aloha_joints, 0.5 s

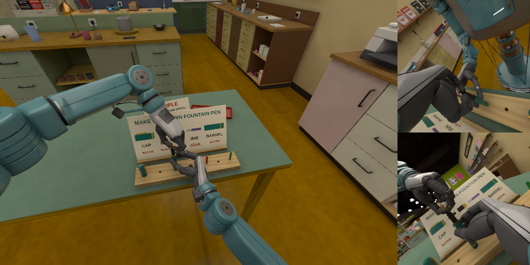R joints 7 6 -38 103 126 20 -41, 491 36 81, 52 85 -10, 86 -51 10, 10, tips 17 36 125, 22 63 127, 5 60 129. L joints 91 15 -87 61 121 -83 -84, 499 36 126, 0 -1 -100, 60 80 -1, 1, tips 18 -35 105, 19 -57 108, 7 -44 63. Torso joints 319. Base. Head -6 43. Camera 146 -8 520, 73 -7 -68, -10 -99 0
[1.585, 0.266, -1.513, 1.065, 2.119, -1.457, -1.470, 0.01, 0.018, -0.035, 0.105, 0.019, -0.057, 0.108, 0.007, -0.044, 0.063, 0.117, 0.101, -0.669, 1.804, 2.195, 0.356, -0.707, 0.10, 0.017, 0.036, 0.125, 0.022, 0.063, 0.127, 0.005, 0.060, 0.129, 0.319, 0.000, 0.000, 0.000, -0.101, 0.751]

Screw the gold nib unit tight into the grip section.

[1.592, 0.046, -1.510, 0.729, 2.081, -1.784, -1.912, 0.00, 0.019, -0.037, 0.104, 0.020, -0.053, 0.106, 0.007, -0.045, 0.063, 0.116, 0.102, -0.669, 1.805, 2.197, 0.355, -0.707, 0.00, 0.016, 0.050, 0.120, 0.021, 0.056, 0.125, 0.005, 0.052, 0.126, 0.319, 0.000, 0.000, 0.000, -0.100, 0.751]
